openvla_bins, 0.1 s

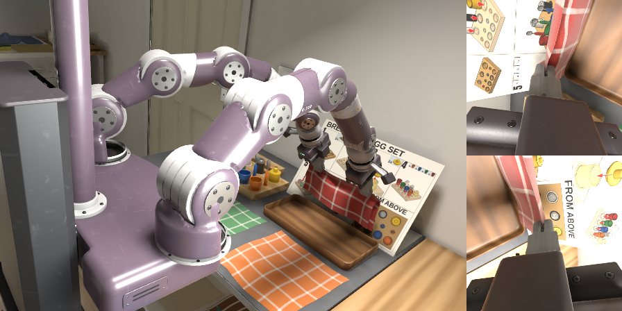R 382 101 1090, 31 66 68, 70 -65 30, 2. L 272 35 1201, 31 65 69, -69 65 -30, 2. Base. Camera 1474, 11 -90 -42

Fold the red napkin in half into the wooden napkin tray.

130 132 132 128 128 128 5 129 132 132 128 128 127 5 128 128 128
